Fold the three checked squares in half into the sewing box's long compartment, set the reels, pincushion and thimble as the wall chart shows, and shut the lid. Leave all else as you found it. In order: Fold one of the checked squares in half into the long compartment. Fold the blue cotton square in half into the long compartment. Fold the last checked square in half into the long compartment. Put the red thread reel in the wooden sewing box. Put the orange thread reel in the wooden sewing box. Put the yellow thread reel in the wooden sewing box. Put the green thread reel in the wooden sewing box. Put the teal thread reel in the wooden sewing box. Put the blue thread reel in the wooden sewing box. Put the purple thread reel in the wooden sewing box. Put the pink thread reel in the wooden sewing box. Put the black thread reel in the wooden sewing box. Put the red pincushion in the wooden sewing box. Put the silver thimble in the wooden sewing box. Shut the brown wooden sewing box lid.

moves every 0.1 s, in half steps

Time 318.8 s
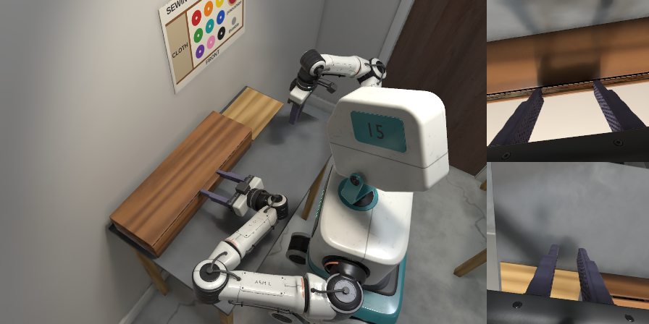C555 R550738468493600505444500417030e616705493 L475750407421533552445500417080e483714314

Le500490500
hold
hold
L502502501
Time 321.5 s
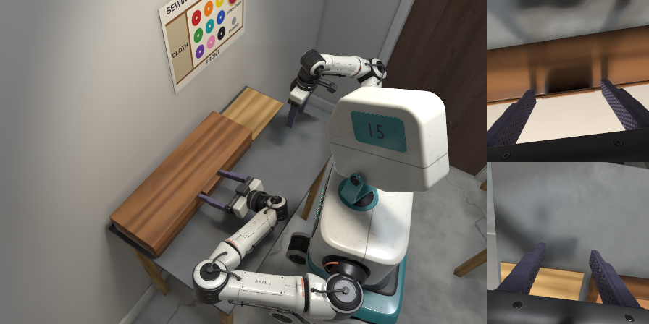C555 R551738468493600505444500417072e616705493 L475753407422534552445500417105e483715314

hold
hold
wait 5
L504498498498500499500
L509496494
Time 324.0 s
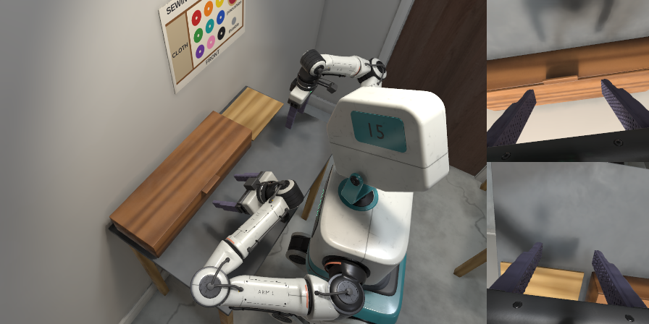C555 R551738468493600505444500417080e616705493 L489738393436564543445500417105e483702307

hold
hold
hold
hold
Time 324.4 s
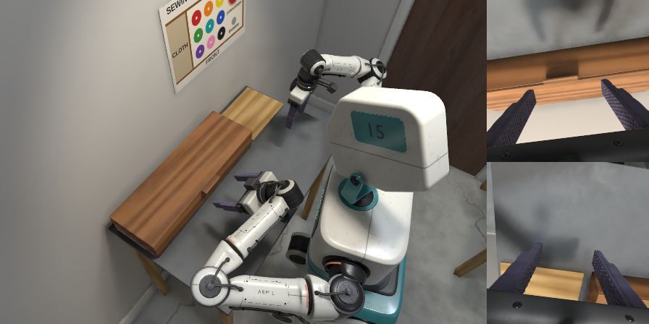C555 R551738468493600505444500417080e616705493 L489738393436564543445500417105e483702307

hold
hold
hold
hold
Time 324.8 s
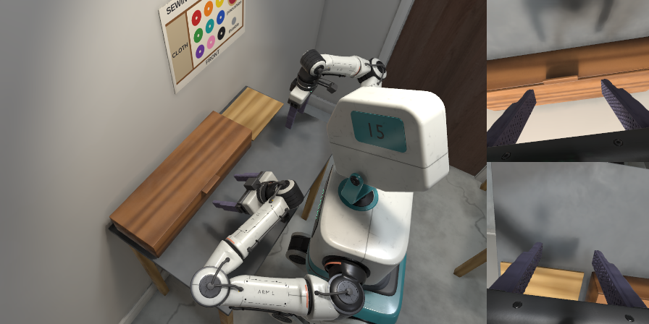C555 R551738468493600505444500417080e616705493 L489738393436564543445500417105e483702307

done
